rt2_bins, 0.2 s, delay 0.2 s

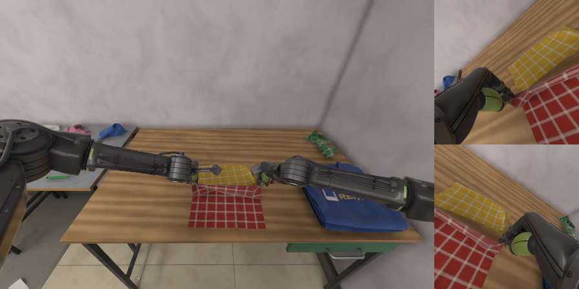R 542 -168 903, 7 15 -99, 100 -1 7, 0, tips 11 49 122, 22 48 125, 2 55 129, -12 47 122, -28 49 109. L 551 89 902, 7 0 -100, -100 -1 -7, 0, tips 13 -45 123, 22 -50 126, 3 -48 126, -12 -47 122, -28 -49 109. Base. Head 0 36. Camera 111 -1 1405, 81 0 -59, 0 -100 0

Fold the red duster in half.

0 115 129 119 128 125 128 255 128 128 128 128 128 128 128 128 128 128 128 128 128 128 128 114 128 119 128 125 128 255 128 128 128 128 128 128 128 128 128 128 128 128 128 128 128 128 128 128 128 128
